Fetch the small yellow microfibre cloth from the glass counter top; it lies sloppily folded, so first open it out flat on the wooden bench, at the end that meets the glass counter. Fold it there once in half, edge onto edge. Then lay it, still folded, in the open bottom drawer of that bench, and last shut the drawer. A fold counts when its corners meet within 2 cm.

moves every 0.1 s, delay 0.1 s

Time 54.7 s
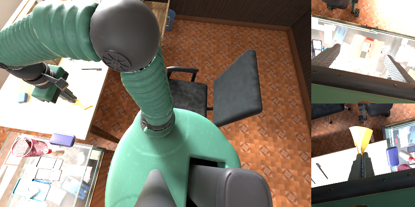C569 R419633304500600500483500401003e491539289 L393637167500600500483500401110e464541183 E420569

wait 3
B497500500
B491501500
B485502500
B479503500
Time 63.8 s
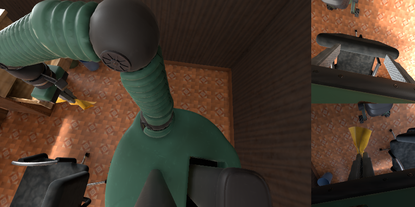C569 R419634304500600499483499401003e491539288 L393637166500600500483500401110e464541182 E420569

B500465500
B500470500
B500476499
B500481499
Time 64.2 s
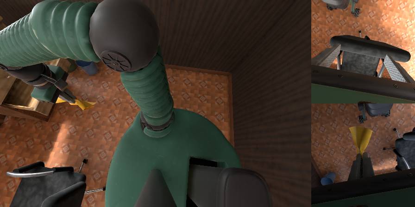C569 R419634303500600499483499401003e491539288 L393637166500600500483500401110e464541183 E420569

B500487500
B500492500
B501496500
B504495500
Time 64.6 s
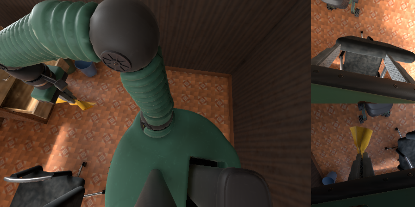C569 R419634303500600499483499401003e491539287 L393637166500600500483500401110e464541182 E420569

B510489500
B517480500
B522473500
B527467501
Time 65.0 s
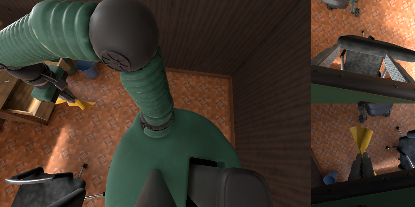C568 R419633305500600501483501401003e490539292 L392637168500600501483501401110e463541187 E420569

B532461501
B537457500
B540454500
B542451500
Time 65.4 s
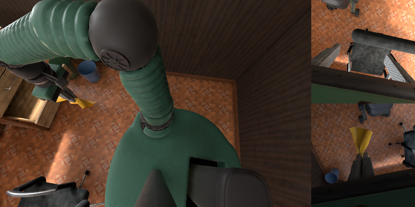C569 R419633305500600500483500401003e490539290 L393637168500600500483500401110e464541185 E420569

B543448500
B544448500
B544448500
B543449500
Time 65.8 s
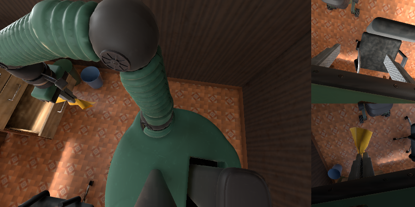C569 R419633304500600500483500401003e489539292 L393637167500600500483500401110e463541187 E420569

B541451500
B538455500
B534459500
B530464500
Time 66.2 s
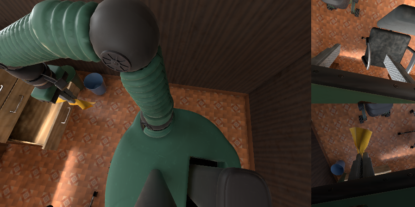C569 R419634303501600499483499401003e490539290 L393637166500600500483500401110e463541184 E420569

B525470500
B519477500
B514484500
B508491500
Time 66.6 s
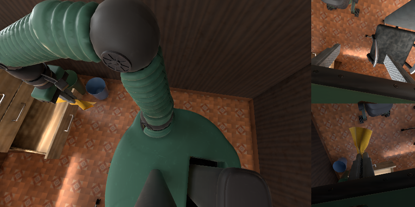C569 R420634303501600499483499401003e491539287 L393637166500600500483500401110e464541182 E420569

B504497500
B508498500
B518497500
B528495500
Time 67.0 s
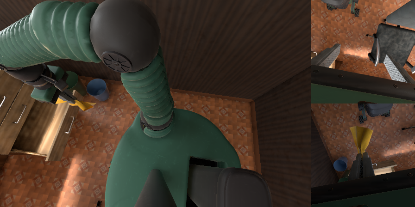C569 R419633304500600500483500401003e488539289 L392637166500600500483500401110e461541184 E420569

B537493500
B546491500
B553490500
B558489500
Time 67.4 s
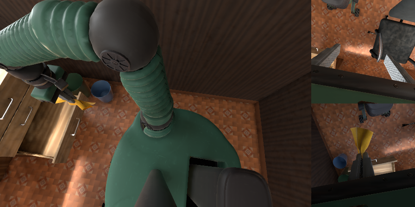C569 R419633304500600500483500401003e488539291 L392637167500600500483500401110e461541185 E420569

B563488500
B566488500
B566488500
B565488500
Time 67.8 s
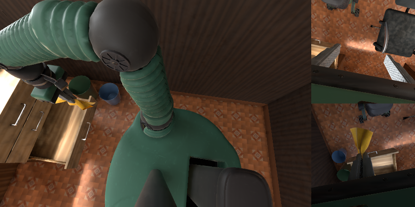C569 R419633304500600500483500401003e490539289 L392637167500600500483500401110e463541184 E420569

B563488500
B560488500
B554489500
B547491500
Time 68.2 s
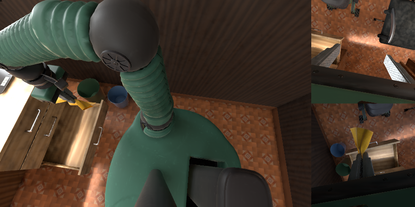C569 R419634304501600500483500401003e489539289 L393637167500600500483500401110e463541184 E420569

B538493500
B529495500
B520496500
B510498500
